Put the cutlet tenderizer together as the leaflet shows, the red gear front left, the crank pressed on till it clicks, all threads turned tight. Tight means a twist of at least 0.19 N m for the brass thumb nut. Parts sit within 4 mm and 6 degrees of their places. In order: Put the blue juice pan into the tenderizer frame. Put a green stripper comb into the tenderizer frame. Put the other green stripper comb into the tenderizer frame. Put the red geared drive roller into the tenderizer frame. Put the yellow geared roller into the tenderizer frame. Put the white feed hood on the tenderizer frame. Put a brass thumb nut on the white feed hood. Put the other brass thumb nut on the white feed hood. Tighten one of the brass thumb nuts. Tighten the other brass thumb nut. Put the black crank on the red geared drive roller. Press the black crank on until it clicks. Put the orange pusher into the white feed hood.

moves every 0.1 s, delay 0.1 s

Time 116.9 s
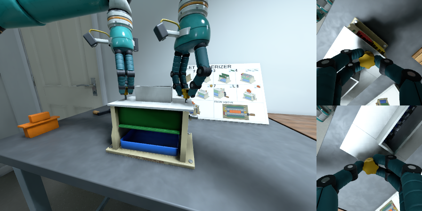C514 R521505314500600500462500592014t500484645i512514646m488515645e570450258 L479506326500600500462500593012t500514645i512483646m488488646e407464312 E529514

hold
Rt500521490i500484493m500482492 Lt500479490i500522489m500515493
R500502500t500519492i500486494m500483493 L500503500t500482492i500520491m500513494
R500505500t500517493i500487495m500485494 L500506500t500483493i500519492m500512495
R500506500t500516493i500488495m500486494 L500506500t500484493i500518492m500510496
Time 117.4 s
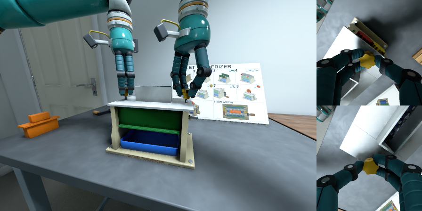C514 R521506314500600500462500593014t500483645i512514646m488515645e570450258 L479507326500600500462500593012t500515645i512484646m488488646e407464312 E529514

R500505500500504500500t500516494i500489496m500487495 L500504500500503500500t500486495i500516493m500508497
R500503500499523500500t500515494 L500502500500522500500t500489496i500514494m500506498
R500500499499543500500 L500501500500543501500t500491497i500511496m500504499
R500500500500553499500t500513495i500489496e498493499 L500501501500554501500t500492497i500509497m500503499
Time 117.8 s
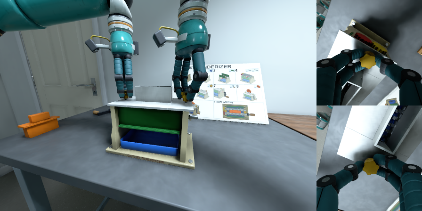C514 R521507314500600500484500599014t500484645i512515646m488516646e570451258 L479509326500600500483500599013t500516646i512484646m488488646e407465312 E529514

R500500500500555499500 L500501501500556500500t500493498i500508497m500502499
R500500500500556499500m500487495 L500501501501555500500t500494498i500507498
R500500500500556499500e498492498 L500501501501555500500t500495498
R500500500500553500500 L499501501501553501500i500507498m500503499
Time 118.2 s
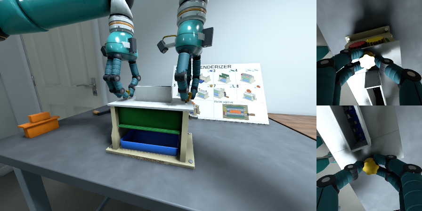C514 R521507315500600500560500580014t500484645i512515646m488515646e569449258 L480509325500600500560500580014t500515646i512483646m488486646e408467313 E529514

R500500500499547500500t500510496i500492497m500490496 L499501501501547500500t500496499i500505499m500502500
R501500499499530500500t500503499i500497499m500497499 L499501502500529500500t500499500i500502500m500501500
R501500499500513499500t500499500i500501500m500501500 L499500502500512500500t500501500i500499500m500499500
R501498499500503500500t500498500i500502500m500502500 L500498501500502501500t500502500i500498500m500498500e500495500
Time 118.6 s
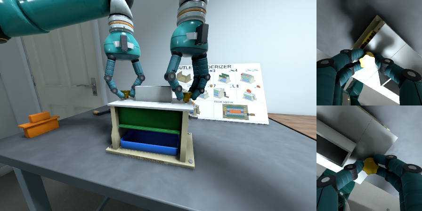C514 R521507315500600500593500537016t500483645i512515646m488516646e568447257 L480509325500600499593500536015t500516646i512482646m488485647e408468313 E529514

R501496500500495501500t500498500i500503500m500503500e500496499 L500496500501494501500t500503500i500496500m500497500e500489499
R501497500500476501500t500498500i500503500m500503500e501498499 L499496500501475501500t500504500i500495500m500496500e498487498
R500498499501458500500 L499497500500457500500t500505499m500495499e498490498
R501501499500448500500t500499499m500501500 L499500501500448499500i500498500
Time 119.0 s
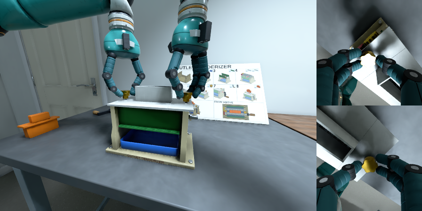C514 R521506315499600500583500556023t500479645i512519646m488519646e569446257 L479508325499600500582501557024t500520646i512478646m488481647e408465313 E529514

R501500500500445500500i500501500 L500500501500446500500i500501500
R500500500500445501500t500499500i500501500m500501500 L499500501500445500500m500499500
R500500500500446501500t500503501i500497501m500498501e502505501 L499499500500445500500t500496500i500503500m500503500
R501500500501448500500i500496501m500497501 L499499500500448500500i500504500m500504500
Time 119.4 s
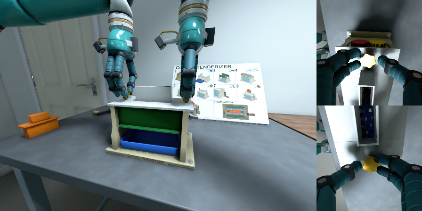C514 R521506315499600500517500599025t500479645i512520646m488520646e570449258 L479507325499600500516500599028t500523645i512478646m488478646e408463312 E529514

R501500500501453500500t500504500i500495500 L499500500500454500500t500496500i500504500m500504500
R501500500500470500500t500501500i500498500m500499500 L500500500501470500500t500496500i500504500m500504500
R500500500500492500500t500506497i500494497m500496498 L500500500500491500500t500496500i500504500m500504500
R499500500500520500500t500512495i500490496m500492497e498496499 L501500500500520500500t500497499i500501499m500502499
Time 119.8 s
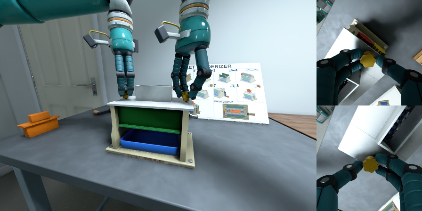C514 R522506315500600500463499593020t500481646i512518647m488518647e571451258 L479507325499600500462500592020t500519645i512482646m488482646e407462312 E529514

R499500500500543500500t500515494i500487495m500489496 L501500500500543500500t500492497i500506498m500506498
R499499500500553500500 L501500499500553500500t500486494i500511496m500510496
R499500500499555500500t500515494e498492499 L501501499499555500500t500485494i500512496
R499499500499555500500i500488496 L501500499500556500500t500485494i500512496m500510497e501502501
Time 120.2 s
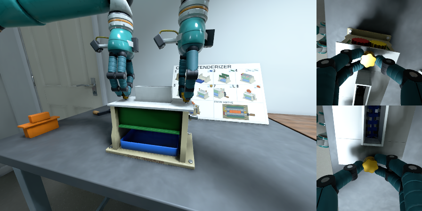C514 R521506315499600501523500597016t500483645i512517646m488516646e570450257 L479507325499600500522500597017t500517645i512483646m488484646e408463312 E529514

R499499501500555499500 L501500499500555500500t500485494
R500499501500553499500 L500500499500553500500
R500499501500547500500t500511496i500491497m500492498 L500500499500547500500t500489495i500509497m500507497
R500499501500530500500t500504499i500497499m500497499 L500500500500530500500t500496499i500503499m500502499
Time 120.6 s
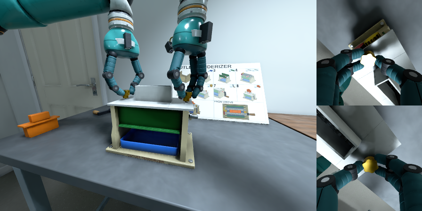C514 R521506315500600500585500552016t500483645i512517646m488516646e569446257 L479507325499600500585501552016t500517645i512483646m488484646e408464313 E529514

R500499500500508500500t500499500i500501500m500501500 L500500500500508501500t500501500i500499500m500499500
R500500500500480500500t500498500i500502500m500502500e500500500 L500500500500480500500t500502500i500498500m500498500
R501500500500457500500t500497500i500503500m500503500 L500500501500457500500t500503500i500497500m500497500
R501500499500447500500i500503500m500503500 L499500501500447500500
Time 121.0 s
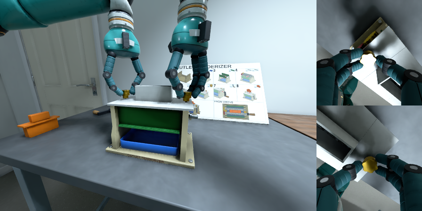C514 R521506315500600500583500555021t500480646i512519647m488518646e569446257 L479507325499600500583501556021t500519645i512481646m488482646e408465313 E529514

R501501499500445501500e503507501 L499500501500445500500
R501500499500445501500t500499500m500502500 L500500500501445500500t500501500m500498500
R501500500501445500500t500504500i500495500m500496500 L500500500501445500500t500496500i500504500m500503500
R500501500500447500500t500505500 L499501500500447500500e498494498
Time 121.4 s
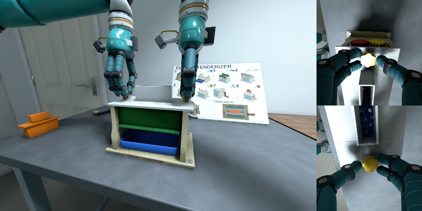C514 R521506315499600500517500599025t500479645i512521647m488520646e570449257 L479507325499600500516500599024t500521645i512480646m488480646e408464312 E529514

R500500500500453500500t500505500i500494500 L499500500500453500500t500495500i500504500
R500500500500471500500t500502499i500497499m500499500 L499499500500471500500t500499500i500499500m500501501
R501501500500492500500t500508496i500493497m500494498 L500500500500492500500t500494498i500504499m500503499
R500500500500520500500t500513494i500490495m500491496e500495499 L500500500500520500500t500488495i500509497m500508497
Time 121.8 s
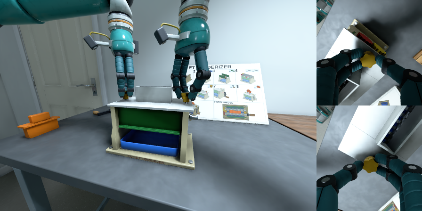C514 R521507315500600500463500593019t500482646i512518647m488517647e570452258 L479508325499600500462500593020t500519646i512482647m488482647e407462312 E529514

R500500500500543500500t500510496i500492497m500493497 L501500500500543500500t500484493i500512496m500511496
R499499500500553500500t500510496i500492497m500492497 L501500499500553500500
R499499500500555500500e498492499 L501499499499555500500t500485494i500512496m500511496
R500499500499555500500t500512495i500491497m500491497 L501499499499555500500
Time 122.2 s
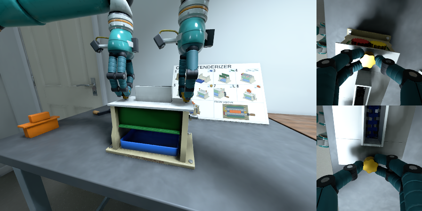C514 R521506315499600500523500597017t500483645i512517646m488516646e570450258 L479508325499600500523500597016t500517645i512483646m488484646e408463312 E529514

R500499500499555500500t500514495i500489497m500490497 L501499499500555500500
R500499501500553499500t500515494i500488496m500489496 L501499499500553500500
R500499501500547499500t500510497i500493498m500493498e496491498 L501499499500547500500t500488495i500509497m500508497
R500499500500530500500t500503499i500498499m500498499 L500500499500529500500t500496499i500503499m500503499
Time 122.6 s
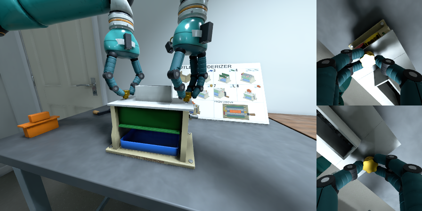C514 R521506315500600500585500552016t500483645i512516646m488516646e569447257 L479507325499600500585501552016t500517645i512483646m488484646e408465313 E529514

R500499500500508500500t500499500i500501500m500501500 L500499499500508500500t500501500i500499500m500499500
R500500500500480500500t500498500i500503500m500502500 L500499500500480500500t500502500i500498500m500498500
R500500499500457500500t500498500i500503500m500503500 L500500501500457500500t500503500i500497500m500497500e499494499
R501501499500447500500 L500500501500447500500m500497500
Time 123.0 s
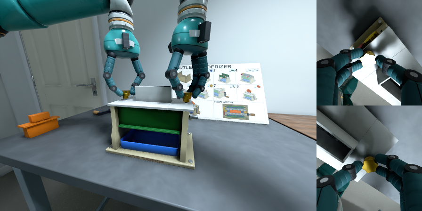C514 R521506315500600500583500555021t500480645i512518647m488518646e568446257 L479507325499600500583501556021t500519645i512481647m488482646e408465313 E529514

R501500499500445501500e503506501 L499500500500445500500
R501500499500445501500t500499500i500502500m500502500 L499501500500445500500t500501500i500499500m500499500
R501500500501445501500t500504500i500496500m500497500 L499500500501445500500t500496500i500504500m500503500
R500501500501447500500t500505500i500495500e502505501 L499500500501448500500t500495500i500505500m500504500
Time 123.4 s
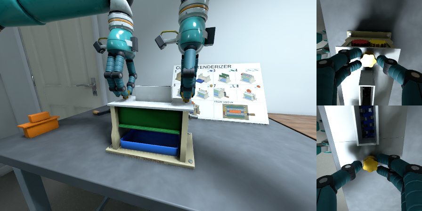C514 R521506314499600500517500599024t500479645i512520647m488520646e570449257 L479508325499600500516501599025t500521646i512480647m488480646e408463312 E529514

R501500500500453500500i500495500m500496500 L499500500500453500500t500495500i500505500
R500500500500470500500t500501499i500498499m500501500 L499500500500470500500t500499500i500501500m500501501
R500500500500492500500t500506498i500494498m500497499 L500500500500492500500t500493497i500504498m500503499
R500500500500520500500t500513495i500490496m500492497 L501500500500520500500t500488495i500507497m500508497
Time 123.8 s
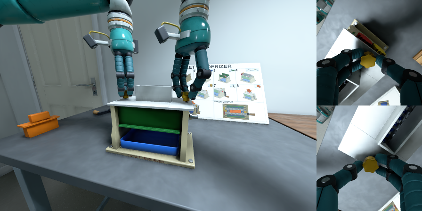C514 R521506315499600500463500593019t500482646i512518647m488518646e571451258 L479507325499600500462500593019t500519646i512483647m488482647e407462312 E529514

R500500500500543500500t500516493i500487495m500488496e498494499 L502500500500543500500i500508497
R499499500500553499500 L502499500499553500500t500488495m500508497
R499499500500551499500t500515494m500488496 L502499499499552500500t500487495i500509497m500509497
R500499500500533500500m500489496 L501499499500533500500t500485494i500510496m500510496
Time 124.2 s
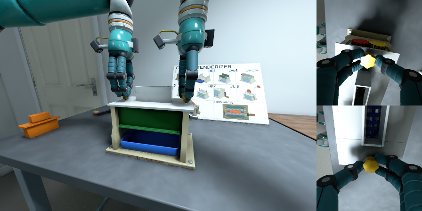C514 R521507314500600500522500597016t500484645i512517646m488517646e570450257 L479508325499600500521501598017t500517645i512484646m488483646e408463312 E529514

L501499499500513500500i500511496m500511496
R501499500500502500500
hold
R500499500500504500500 L501499499500504500500
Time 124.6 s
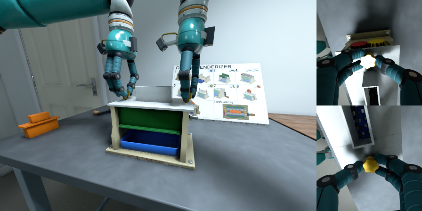C514 R521507314500600500541500591016t500483645i512517646m488516646e570449257 L479508325499600500541501591016t500517645i512484646m488483646e408464312 E529514

R500499501500523500500e499494498 L501499499500522500500
R500499501500543500500 L501499499500542500500
R500499501500550500500 L501499498500551500500
R500499501500546500500t500512495i500491497m500492497 L501499498500547500500t500488495i500508497m500508497e500500500
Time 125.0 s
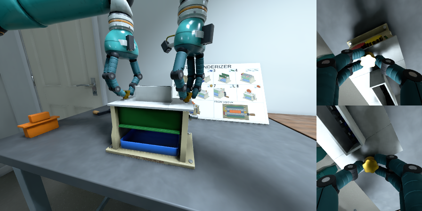C514 R521506315500600500575500567016t500483645i512516646m488516646e569447257 L479508325499600500574501568016t500517645i512484646m488483646e408465313 E529514

R501499501500530500500t500504498i500497499m500497499 L501499498499530500500t500496498i500503499m500503499
R501499500500509500500t500499500i500501500m500501500 L501499499499509500500t500501500i500499500m500499500
R501499499500481500500t500498500i500502500m500502500e501500500 L500499500500481500500t500502500i500498500m500498500
R502500498500457500500t500498500i500504500m500504500 L499499501501458500500t500503500i500497500m500497500
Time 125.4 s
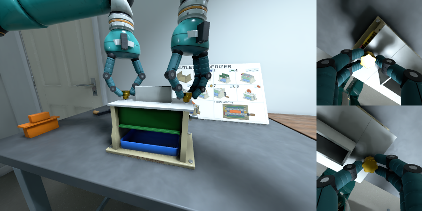C514 R521506315499600500591500541019t500481646i512517646m488517646e569446257 L479508325499600500591501542019t500519645i512483646m488482646e408465313 E529514

R502500498500447500500t500498500 L498500501500447500500m500497500
R502501499500445501500i500502500m500502500e504506500 L499500500500445500500t500502500i500498500
R501501500500445501500t500498500 L499500500500445500500t500502500m500499500
R501500501501445500500t500505500i500496500m500497501 L499500499501445500500t500496500i500503500m500504500
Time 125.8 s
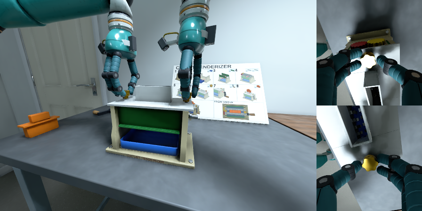C514 R522506314499600500536500593025t500479646i512521646m488520646e570448257 L479507325499600500536501593025t500521645i512480646m488479646e408464312 E529514

R500500501501447500500 L499500499500447500500i500504500
R500500500500453500500t500505500i500495500m500496500e500503501 L499499499500453500500t500495500i500504500m500504500
R500500500500471500500t500503499i500498499m500498499 L499500500500470500500t500499500i500501500m500501500
R500500500500492500500t500508497i500493497m500495498 L499500500500492500500t500494498i500503499m500504499
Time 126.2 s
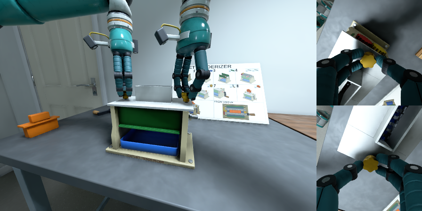C514 R522506315500600500466500594019t500482646i512520647m488517647e571451258 L478507325499600500466500594020t500519646i512483646m488481647e407462312 E529514

R500500500500520500500t500512495i500489496m500492497 L500500500500520500500t500488495i500507497m500509497
R500499500500543500500 L501500501500543500500t500484493i500510496m500513495e500500500
R500499500500553500500t500512495i500489496 L501500500500553500500
R499499499500555500500t500513495i500488497m500493498e498492499 L501499500500555500500t500485494i500509497m500513495
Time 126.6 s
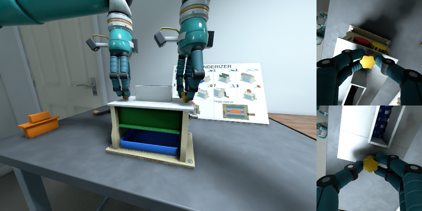C514 R522506315500600500503500600016t500483645i512518646m488515646e571450258 L479508325499600500502500600016t500517645i512485645m488482646e407463312 E529514

R499499500499555500500t500515494i500487496m500492498 L502499500500556500500
R499499500499555499500t500515493m500491497 L502499500500555500500
R499499500500553499500t500516493i500487495m500492497e497491498 L502499499500552500500m500513496
R500499500500547500500t500512496i500490497m500494498 L501499499500547500500t500489496i500507498m500510497
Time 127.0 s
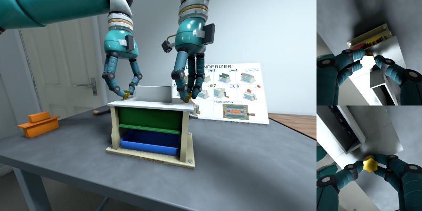C514 R521506314500600500575500567016t500484645i512518647m488514646e570448257 L479508326499600500574501567016t500517645i512485645m488482646e408464312 E529514

R500499500500530500500t500504499i500497499m500498499 L501499499500530500500t500496499i500502499m500503499
R501499500500508500500t500499500i500501500m500501500 L501500499500508501500t500501500i500499500m500499500
R501499500500480500500t500498500i500502500m500502500 L500500500500480500500t500502500i500498500m500498500
R502500500500457500500t500497500i500503500m500503500e502505501 L499500500500457500500t500503500i500497500m500497500
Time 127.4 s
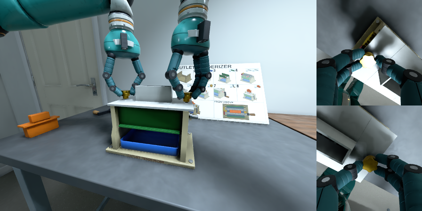C514 R521506314499600500591500541019t500481646i512519647m488515646e569446257 L479508325499600500591501542019t500518645i512484646m488481646e408465313 E529514

R501501500501447500500t500497499i500504500m500504500 L499500500500447500500
R501500500501445501500i500502500 L499500500500445500500m500499500e498494498
R501500500500445501500m500503500 L499500500500444500500t500501500i500498500
R501500500500445500500t500504500i500495500m500497501 L499499499501445500500t500496500i500502501m500504500
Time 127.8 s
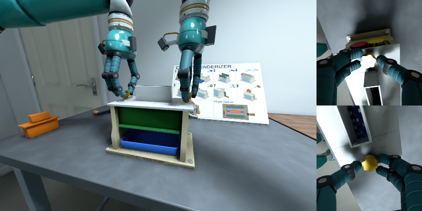C514 R522506314499600501536500593026t500478645i512522647m488519646e570449257 L479508325499600500536501593024t500521645i512481646m488479646e408464312 E529514

R500502501500447500500e500505502 L499501499500448500500t500495500i500503501m500505500
R501499501500453500500t500504500i500494499 L499500500500453499500t500495500m500505500
R501499501500471500500t500501500i500498499m500499499 L499500499500470500500t500498499i500501500m500501500
R500499500500492500500t500506498i500494498m500496498 L500499499500492500500t500493497i500504498m500505498
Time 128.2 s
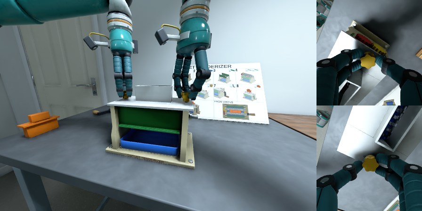C514 R522506315499600500466500594020t500481645i512520647m488516647e571451258 L478508325499600500465500594019t500518646i512483647m488481647e407462312 E529514

R500500499500520500500t500510496i500490497m500493497 L500500500500520500500t500487494i500509496m500510496
R499500499500543500500i500490497 L501500500500543500500t500484493i500511496m500512495
R499499499500553499500t500510496i500489496m500493498e499492498 L501499500500553500500
R499499499500555499500 L501499500500555500500t500484494m500512496e500500500
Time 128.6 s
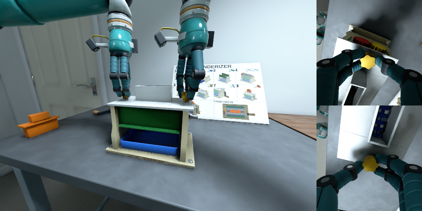C514 R522506315499600500503500600016t500483645i512518647m488514645e571451258 L479508325499600500502500600016t500517645i512485646m488483646e407463312 E529514

R499499499500555500500i500490497m500495499 L501499500500556500500
R499499500500555500500t500511496 L501499500500555500500
R499499500500553500500t500510496e497492499 L501499499500552501500
R499499500500547500500t500508498i500493498m500496499 L501499499500547501500t500488496i500508498m500509497
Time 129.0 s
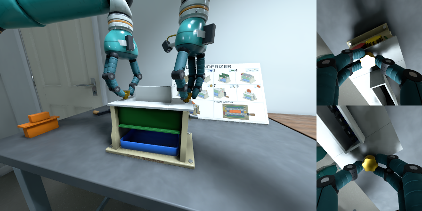C514 R521506314499600500575500567016t500483645i512518647m488513646e570448257 L479508326499600500574500567016t500517645i512485646m488483646e407464312 E529514

R499499500500530500500t500503499i500498499m500499499 L501499500499530500500t500496498i500503499m500503499
R500499500500508500500t500499500i500501500m500501500 L500499500499508500500t500501500i500499500m500499500
R500500500500480500500t500498500i500502500m500502500 L499499500500480500500t500502500i500498500m500498500
R501500500500457500500t500497500i500503500m500503500e501505501 L499500500501457500500t500503500i500497500m500497500
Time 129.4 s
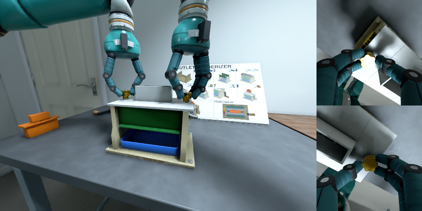C514 R521506314499600501591500541019t500481645i512519647m488515646e569446257 L479508325499600499591501542019t500519646i512483646m488481647e408465313 E529514

R501501500500447500500i500503500m500503500 L499500500501447500500i500497500
R501500500500445500500i500502500 L499500500500445500500
R501501500500445500500m500504500e502506501 L499500500500445500500t500502500i500498500
R501500501500445501500t500504500i500495500m500497501 L499500500500445500500t500496500i500504500m500504500
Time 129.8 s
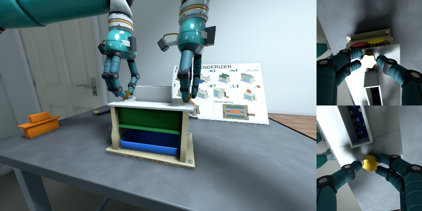C514 R522507314500600500536500593024t500479645i512522647m488518646e570449257 L479508325499600500536501593024t500521645i512480646m488479647e408464312 E529514

R501499501500447501500t500505500i500494500 L499500499501448500500t500495500m500505500
R501500501500453500500t500505500i500494499 L499500499501453500500t500495500i500505500m500505500
R501500501501471500500t500502499i500497499m500498499e500500500 L500500499500470499500t500498499i500501499m500502499
R500500500500492500500t500508496i500492497m500495497 L500500499500492499500t500492497i500505498m500506498
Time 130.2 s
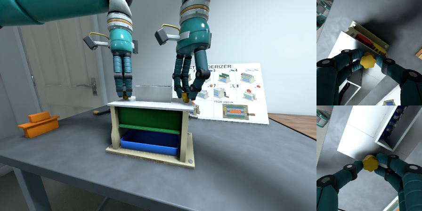C514 R522506315500600500466500594019t500482646i512519647m488515647e571452258 L478508325499600500465499594019t500519646i512484647m488482647e407463312 E529514

R500500499500520500500t500514494i500488495m500492496 L500500500500520500500t500486494i500509496m500510496
R499500499500543500500t500514494i500486495m500491496 L500500501500543501500e501500501
R499499499500553500500t500515494i500486495m500491497 L501499500499553500500t500489496i500508498m500508497
R498499499500555500500t500513495i500487496m500493498e498492499 L501499500499555500500t500489496m500509497
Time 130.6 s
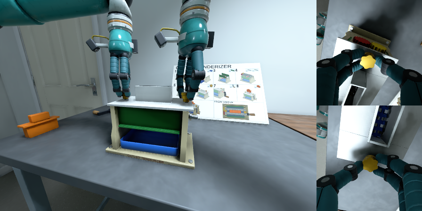C514 R522506315499600500503500600016t500483645i512518647m488513645e571451258 L479508325499600500503500600016t500517645i512484646m488483646e407463312 E529514

R498499499500555499500t500511496i500489497m500495499 L501499500500555500500t500488495i500509497
R498499500500555499500m500496499 L501499500500555500500t500486494i500510496m500510496
R498499500499552500500t500513495i500488496m500494498e496493499 L501499500500553500500t500484494i500511496m500512496
R499499501500547500500t500510496i500490497m500495498 L501499500500547500500t500488495i500508497m500509497
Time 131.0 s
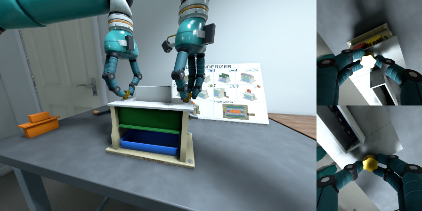C514 R521507314500600500575500567016t500483645i512518647m488513646e570448257 L479508326499600500574501567016t500517645i512485646m488483646e408464312 E529514

R499499501500530500500t500503499i500497499m500498499 L501499499500530500500t500496499i500503499m500503499
R500499501500509500500t500499500i500501500m500501500 L500499500500508500500t500501500i500499500m500499500
R501500501500480500500t500498500i500502500m500502500 L500499500500480500500t500502500i500498500m500498500
R501500500501457501500t500497500i500503500m500503500e503505501 L499500500500457500500t500503500i500497500m500497500
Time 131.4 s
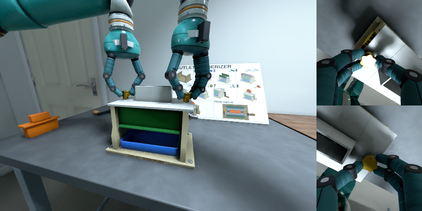C514 R521506314500600500591500541019t500481645i512520647m488514646e569446257 L479508325499600500591501542019t500519646i512483646m488481647e408465313 E529514

R501500500500446501500t500497500i500503500m500504500 L499500500500447500500t500503500i500497500m500497500
R501500500500445500500 L499500500500445500500m500498500
R501501500500445500500m500504500e502506501 L499501500500445500500i500498500
R501500501501445501500t500504500i500494499m500497500 L499500500501445500500t500495500i500504500m500504500
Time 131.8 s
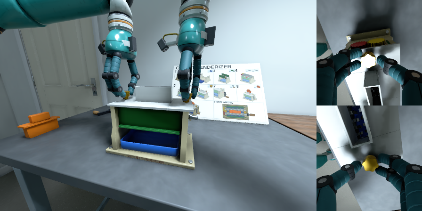C514 R521507314500600500537500593025t500478645i512523647m488518646e570449257 L479508325499600500536501593025t500522646i512480646m488479647e408464312 E529514

R502500501501447501500t500505500 L499500499501447500500m500505500e498493498
R501500501500453500500t500505500i500494499 L499499499500453500500t500495500m500505500
R500499501500471500500t500502499i500498499m500499500 L499500499500471500500t500497499i500501500m500502500
R500500500500492500500t500507497i500492498m500496499 L500500500500492500500t500491496i500505498m500506497
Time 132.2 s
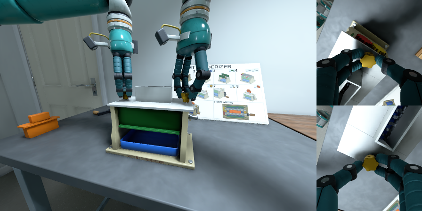C514 R522507315499600500466500594019t500481646i512519647m488516646e571452258 L478508325499600500465500594019t500519646i512483647m488482647e407462312 E529514

R500500499500520500500t500511496i500491497m500494498 L500500500500520500500t500486494i500509497m500510496
R500500499500543499500t500510496e499493499 L501499500499543500500t500489496i500507498m500508497
R499500499500553499500t500510497i500490497m500493498 L501499500499553500500t500489496i500508497m500508497
R499500499500551500500t500511496i500489497 L501499500500551500500t500488495m500509497
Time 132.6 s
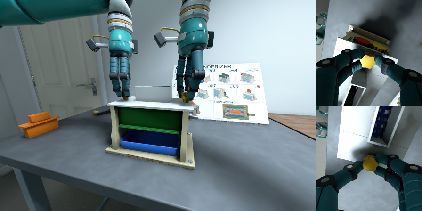C514 R522506315500600500503500600017t500483645i512518647m488514646e571451258 L479508325499600499503501600017t500517645i512484646m488483646e407463312 E529514

R499499499500533500500m500494498 L501499500500533500500t500486495i500509497m500510497
Rt500511496i500490497m500495498
R500500500500502500500
Lt500486494m500511496
